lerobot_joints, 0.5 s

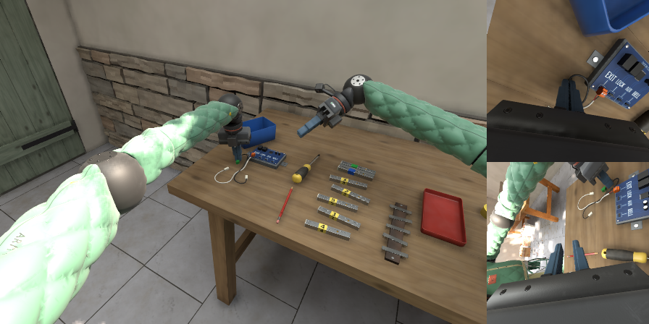R joints 55 69 -49 92 132 -79 -22, 762 -456 187, 2 84 -54, 63 -43 -65, 20. L joints 81 -16 -86 32 -95 81 -164, 945 -312 14, -2 -13 -99, -51 -85 12, 1. Torso joints 520. Camera 146 -39 577, 77 -28 -57, -35 -94 0
{"right_j1.pos": 55.3, "right_j2.pos": 68.9, "right_j3.pos": -48.6, "right_j4.pos": 91.6, "right_j5.pos": 132.0, "right_j6.pos": -79.3, "right_j7.pos": -22.2, "right_grip.pos": 18, "left_j1.pos": 81.1, "left_j2.pos": -15.7, "left_j3.pos": -85.8, "left_j4.pos": 31.6, "left_j5.pos": -94.5, "left_j6.pos": 80.9, "left_j7.pos": -164.2, "left_grip.pos": 1, "t1.pos": 519.8}

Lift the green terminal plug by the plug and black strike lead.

{"right_j1.pos": 55.7, "right_j2.pos": 69.4, "right_j3.pos": -49.0, "right_j4.pos": 92.5, "right_j5.pos": 130.6, "right_j6.pos": -77.3, "right_j7.pos": -18.5, "right_grip.pos": 18, "left_j1.pos": 82.6, "left_j2.pos": -11.1, "left_j3.pos": -84.9, "left_j4.pos": 41.4, "left_j5.pos": -94.8, "left_j6.pos": 78.8, "left_j7.pos": -156.1, "left_grip.pos": 0, "t1.pos": 519.9}
